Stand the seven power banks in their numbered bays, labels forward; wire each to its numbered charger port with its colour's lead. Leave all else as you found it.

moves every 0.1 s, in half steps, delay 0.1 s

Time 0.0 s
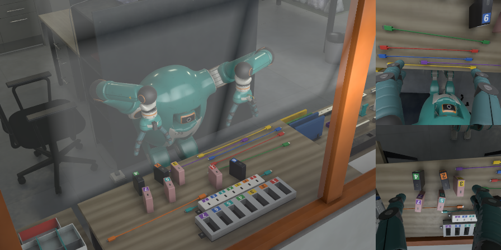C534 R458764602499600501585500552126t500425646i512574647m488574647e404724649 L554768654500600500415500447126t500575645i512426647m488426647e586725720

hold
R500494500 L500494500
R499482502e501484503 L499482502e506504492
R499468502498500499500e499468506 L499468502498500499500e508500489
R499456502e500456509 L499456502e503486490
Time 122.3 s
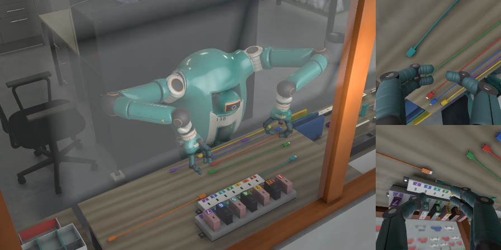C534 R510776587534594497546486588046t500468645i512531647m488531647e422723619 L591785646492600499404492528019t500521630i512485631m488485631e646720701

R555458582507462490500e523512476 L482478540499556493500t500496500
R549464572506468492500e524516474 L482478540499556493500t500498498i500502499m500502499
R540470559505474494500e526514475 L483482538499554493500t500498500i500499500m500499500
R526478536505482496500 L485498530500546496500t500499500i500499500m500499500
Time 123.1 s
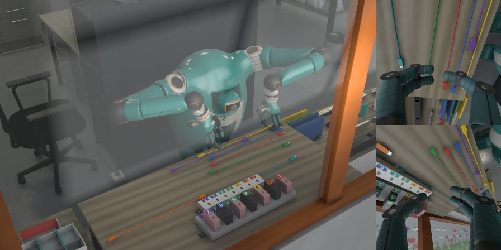C534 R525765609539591516512478597046t500468645i512531647m488531647e430727611 L585788660500600500443500582014t500516629i512485630m488485630e646719702

L500568500
L500550500
L500530500500498500500
R502500501 L500514500
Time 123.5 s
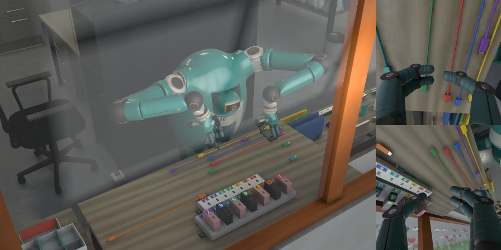C534 R525764609539591516512478597046t500468645i512531647m488531647e430727611 L585801660500600500445500584014t500516629i512485630m488485630e647727699

hold
hold
hold
B496498499
B487492497
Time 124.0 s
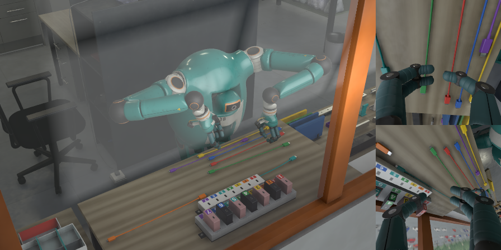C534 R525764609539591516512478597046t500468645i512531647m488531647e430727611 L585802660500600500445500583014t500516629i512485630m488485630e647729699

L497498501 B477486496
B475485495
B483490497
R504500497
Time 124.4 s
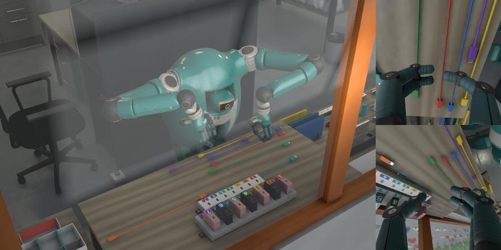C534 R515764613539591515513478597046t500468645i512531647m488531647e421727616 L576802664500600500446500584014t500516629i512485630m488485630e638729702

hold
hold
hold
hold
